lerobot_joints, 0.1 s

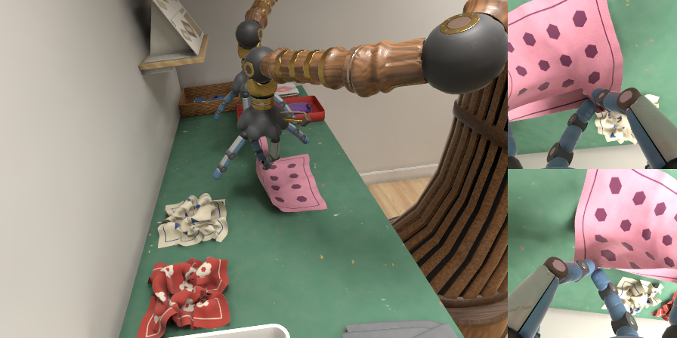R joints 31 87 -116 92 86 -56 -3, 709 -95 172, 6 13 -99, 42 90 14, 0, tips 0 -9 178, 140 0 161, 0 11 178, -140 0 161. L joints 43 67 -98 94 68 -76 -9, 698 143 157, 6 -12 -99, -45 88 -14, 0, tips 0 12 180, 146 0 157, 0 -5 172, -146 0 157. Torso joints 482. Base. Camera 731 965 644, 0 -85 -52, -99 7 -10
{"right_j1.pos": 31.3, "right_j2.pos": 86.9, "right_j3.pos": -115.9, "right_j4.pos": 92.1, "right_j5.pos": 85.8, "right_j6.pos": -56.2, "right_j7.pos": -2.7, "right_grip.pos": 0, "right_thumb_x.pos": 0.0, "right_thumb_y.pos": -9.0, "right_thumb_z.pos": 178.0, "right_index_x.pos": 140.0, "right_index_y.pos": 0.0, "right_index_z.pos": 160.5, "right_middle_x.pos": 0.4, "right_middle_y.pos": 10.8, "right_middle_z.pos": 177.8, "right_ring_x.pos": -139.7, "right_ring_y.pos": -0.4, "right_ring_z.pos": 161.0, "left_j1.pos": 42.8, "left_j2.pos": 67.1, "left_j3.pos": -98.4, "left_j4.pos": 94.4, "left_j5.pos": 67.7, "left_j6.pos": -76.1, "left_j7.pos": -8.6, "left_grip.pos": 0, "left_thumb_x.pos": 0.0, "left_thumb_y.pos": 11.9, "left_thumb_z.pos": 180.0, "left_index_x.pos": 145.8, "left_index_y.pos": 0.2, "left_index_z.pos": 157.4, "left_middle_x.pos": 0.4, "left_middle_y.pos": -4.6, "left_middle_z.pos": 171.6, "left_ring_x.pos": -145.9, "left_ring_y.pos": -0.1, "left_ring_z.pos": 157.3, "t1.pos": 482.3, "forward.pos": 0.0, "left.pos": 0.0, "turn_left.pos": 0.0}

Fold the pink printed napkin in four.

{"right_j1.pos": 30.6, "right_j2.pos": 85.4, "right_j3.pos": -115.8, "right_j4.pos": 88.7, "right_j5.pos": 86.1, "right_j6.pos": -56.1, "right_j7.pos": -5.2, "right_grip.pos": 0, "right_thumb_x.pos": 0.0, "right_thumb_y.pos": -5.1, "right_thumb_z.pos": 176.2, "right_index_x.pos": 140.2, "right_index_y.pos": 0.0, "right_index_z.pos": 160.3, "right_middle_x.pos": 0.0, "right_middle_y.pos": -0.2, "right_middle_z.pos": 171.3, "right_ring_x.pos": -140.0, "right_ring_y.pos": -0.4, "right_ring_z.pos": 160.8, "left_j1.pos": 40.9, "left_j2.pos": 66.4, "left_j3.pos": -98.0, "left_j4.pos": 90.9, "left_j5.pos": 67.4, "left_j6.pos": -75.0, "left_j7.pos": -10.1, "left_grip.pos": 0, "left_thumb_x.pos": 0.0, "left_thumb_y.pos": 3.1, "left_thumb_z.pos": 175.1, "left_index_x.pos": 145.8, "left_index_y.pos": 0.2, "left_index_z.pos": 157.3, "left_middle_x.pos": 0.3, "left_middle_y.pos": 8.0, "left_middle_z.pos": 162.5, "left_ring_x.pos": -145.9, "left_ring_y.pos": -0.1, "left_ring_z.pos": 157.3, "t1.pos": 482.3, "forward.pos": 0.0, "left.pos": 0.2, "turn_left.pos": 0.0}
